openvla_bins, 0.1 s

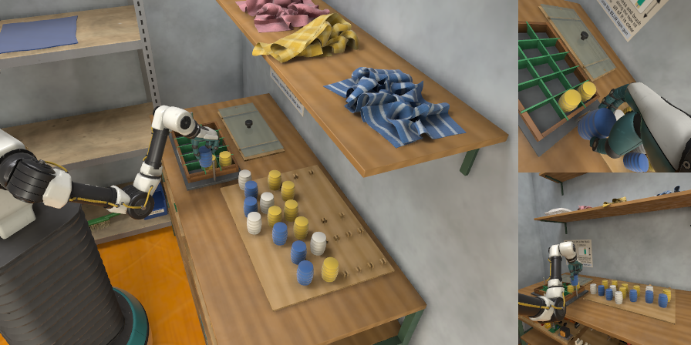R -193 -73 1528, 0 76 65, 71 -46 54, 44, tips 15 14 124, 24 74 125, 6 73 125, -10 43 56, -22 42 51. Base. Camera 1116, 0 -76 -65

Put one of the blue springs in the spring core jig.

120 119 137 128 118 120 79 128 128 128 128 128 128 128 128 128 128 128 128 128 128 128 128 128 128
